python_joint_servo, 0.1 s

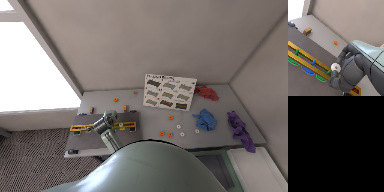R joints -49 -3 115 -20 -81 32, 424 309 147, 0 0 -100, 97 24 0, 13, tips 23 33 129, 24 78 130, 8 54 78, -13 50 69. Torso joints 836. Base. Head 10 53. Camera 103 13 948, 60 10 -80, 17 -98 0
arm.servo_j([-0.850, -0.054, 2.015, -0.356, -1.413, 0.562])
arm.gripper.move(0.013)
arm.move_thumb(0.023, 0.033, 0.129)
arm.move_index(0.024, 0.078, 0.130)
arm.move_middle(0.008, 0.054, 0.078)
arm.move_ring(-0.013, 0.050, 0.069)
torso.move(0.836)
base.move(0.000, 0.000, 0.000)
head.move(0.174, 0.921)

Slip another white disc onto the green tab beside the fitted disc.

arm.servo_j([-0.845, -0.052, 1.994, -0.349, -1.401, 0.563])
arm.gripper.move(0.000)
arm.move_thumb(0.022, 0.036, 0.128)
arm.move_index(0.024, 0.074, 0.129)
head.move(0.172, 0.921)
